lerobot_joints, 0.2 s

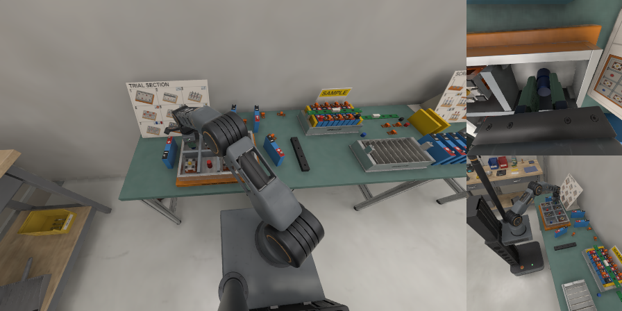R joints -34 57 65 0 58 -62, 547 332 74, 1 1 -100, 99 12 1, 21. Torso joints 522. Base. Head -5 56. Camera 11 160 718, 56 -5 -83, -9 -100 0
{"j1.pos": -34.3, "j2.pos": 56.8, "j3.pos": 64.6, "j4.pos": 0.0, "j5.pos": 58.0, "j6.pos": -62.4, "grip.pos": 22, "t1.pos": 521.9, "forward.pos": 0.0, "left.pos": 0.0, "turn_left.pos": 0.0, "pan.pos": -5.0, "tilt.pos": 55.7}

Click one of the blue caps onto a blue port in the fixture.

{"j1.pos": -34.2, "j2.pos": 57.5, "j3.pos": 64.5, "j4.pos": 0.0, "j5.pos": 57.5, "j6.pos": -62.5, "grip.pos": 0, "t1.pos": 521.8, "forward.pos": 0.0, "left.pos": 0.0, "turn_left.pos": 0.0, "pan.pos": -5.1, "tilt.pos": 55.6}
